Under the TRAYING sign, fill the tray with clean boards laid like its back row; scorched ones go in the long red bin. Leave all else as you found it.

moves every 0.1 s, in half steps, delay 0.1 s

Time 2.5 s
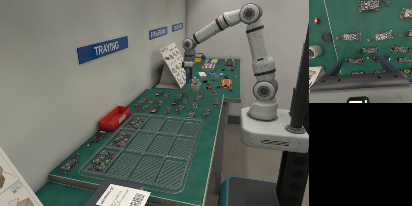C521 R552610621500600500472500404110e624511577

hold
B500500502
B499500507
B499500516
B498500528
R499500498 B498500539
B497500549
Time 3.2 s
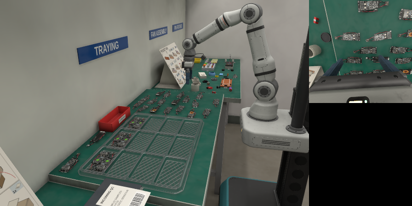C521 R551610619500600500474500403110e624511576

B497501559
R499500498 B496501569
B496502578
B496502588
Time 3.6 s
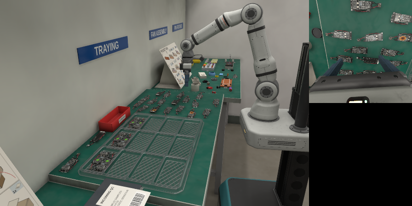C521 R546610607500600500485500401110e623511572

R500500498 B496503597
B495503606
B495504611
R498500498500498500500 B494506616
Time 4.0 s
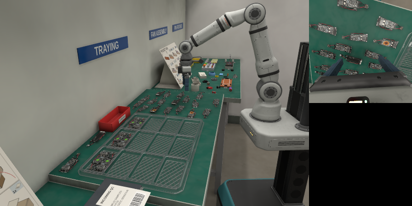C521 R542610585500600500502500400110e623511565

B494506621
B494508624
R500500498 B495510625
B494509628
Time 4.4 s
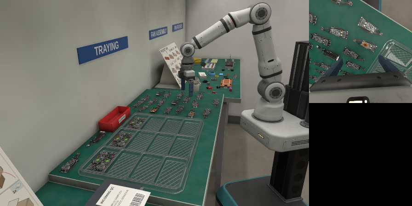C521 R541610557499600500526500403110e625511557

B496512628
B498515623
B495511620
B496513618
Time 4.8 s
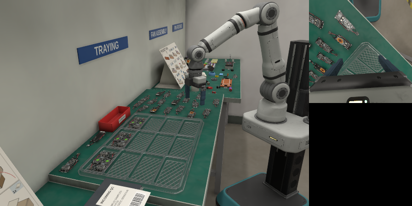C521 R547610525500600501550501414110e629511548

B498517609
B494513604
B495515602
B497520590
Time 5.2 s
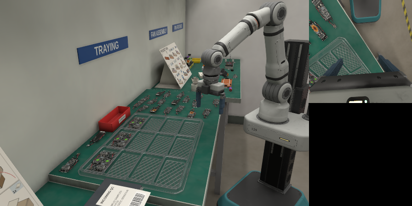C521 R561610499500600500570500429110e634511540

B495517585
B494518580
B495522569
R501504494 B494521564
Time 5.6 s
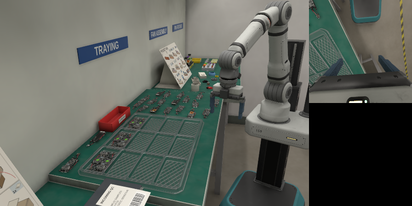C521 R574610481500600499582500443110e639511534

B495522558
R498498501500502500500 B496524545
R501502494 B496523535
B495524524
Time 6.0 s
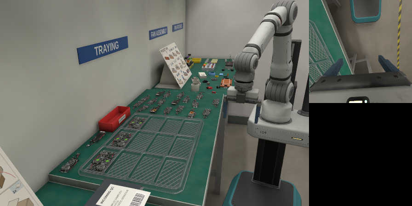C521 R585610469499600500589501454110e643511531

R499500503 B497525515
B499525508
B505525504
B512525497
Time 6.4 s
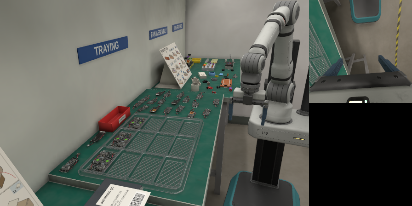C521 R589610465500600500591500458110e643511528

R499500498 B519525490
B524524484
R498500501 B529523482
B534523482
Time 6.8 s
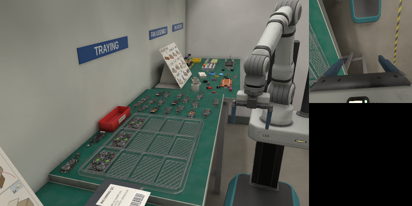C521 R587610454500600500591500459110e640511518

B539522482
B544522482
B548521481
B551520481
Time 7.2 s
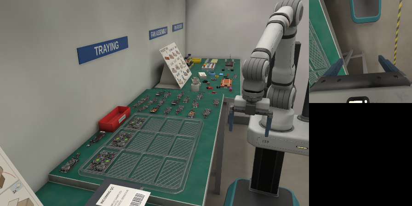C521 R581610441500600500591500460110e634511506

R498500501 B553519481
B554519481
B555518481
B556517481
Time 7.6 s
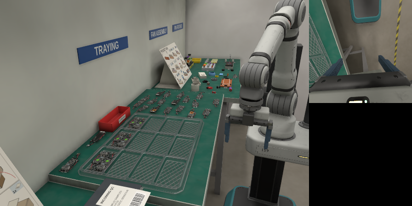C521 R572610421500600500591500460110e625511486

B555516481
B554516481
B552515481
B549514481
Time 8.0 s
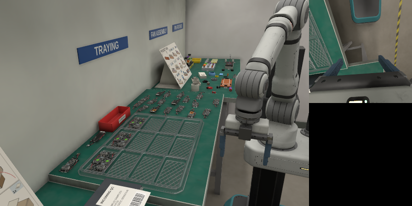C521 R562610400500600500591500460110e616511465

B545514481
B542513481
B538513481
B533512481
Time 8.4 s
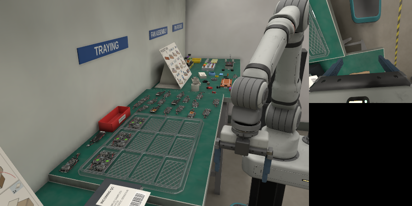C521 R554610383500600500591500460110e608511448

B527512481
B521512481
B515512481
B509511481
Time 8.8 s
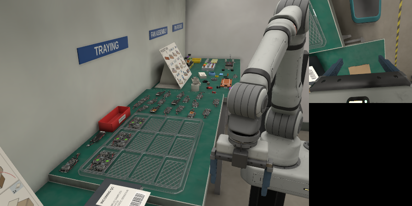C521 R549610371500600500591500460110e603511437

B503511480
B500511479
B498510476
B498510469
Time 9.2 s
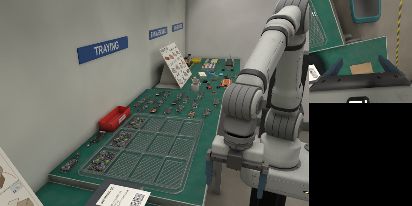C521 R546610371500600500590500457110e601511435

B498510459
B499509450
R497500499 B499509439
R498500501 B499509427
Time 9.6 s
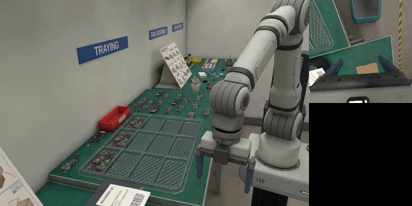C521 R540610377500600500587500451110e599511437

R498500501 B499508417
B499507407
R498500501 B499507398
B499505391
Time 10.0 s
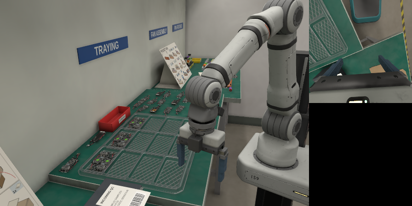C521 R527610391500600500579500438110e595511441

R500500503500502500500 B499504386
B500503381
B500501376
B501500373
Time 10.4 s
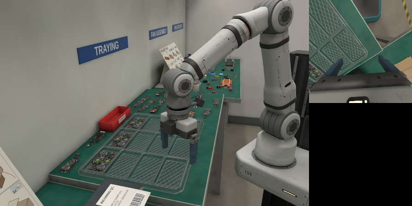C521 R514610414500600500563500422110e591511448

B500499375
B501497379
B502495381
B502494386
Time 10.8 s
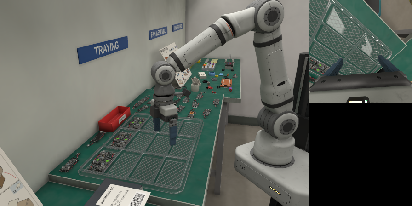C521 R504610447500600500539500408110e587511460

B501493391
B501491401
B501490410
B501489418
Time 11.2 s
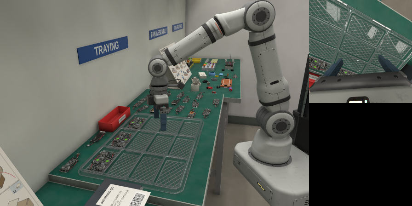C521 R502610471500600500520500402110e586511466

R498500500 B500487431
B499488442
B498486453
R500500500500498500500 B498485466
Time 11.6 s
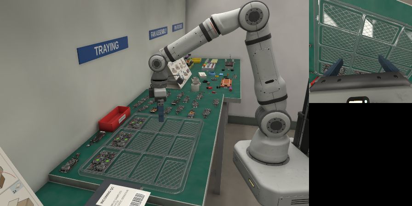C521 R503610490500600500504500400110e585511472

B497485477
hold
R498500496
R500500496
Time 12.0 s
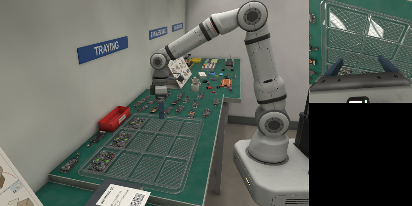C521 R504610497500600500499500400110e585511474

hold
hold
hold
hold
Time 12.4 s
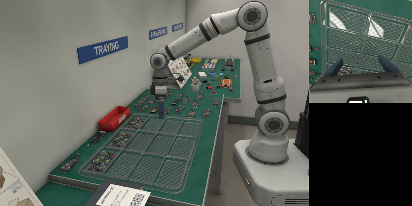C521 R504610497500600500499500400110e585511473

B500500500
E490499
E465496
E431491
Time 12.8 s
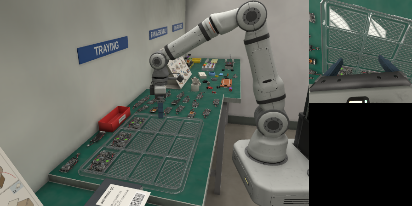C521 R503610497500600500499500400110e584511474

E400487
E384485
E387485
E409488
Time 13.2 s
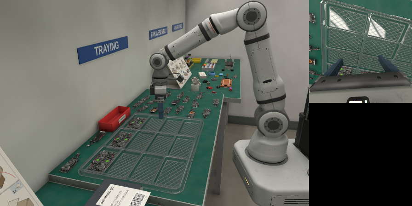C521 R504610497500600500499500400110e585511474

hold
hold
hold
hold
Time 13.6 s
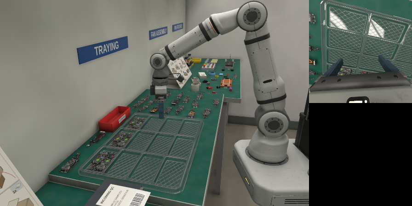C521 R504610497500600500499500400110e585511474

hold
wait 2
R496500520500502500460
R491500543500506500460
R485500570500512500460
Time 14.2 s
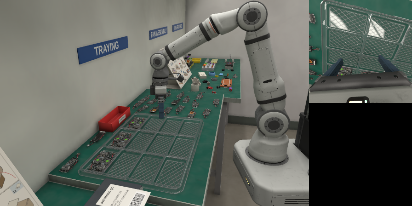C521 R504610498500600500498500400110e585511474

R480500585500514500460
R478500601500516500460
R476500611500518500460
R475500616500520500460
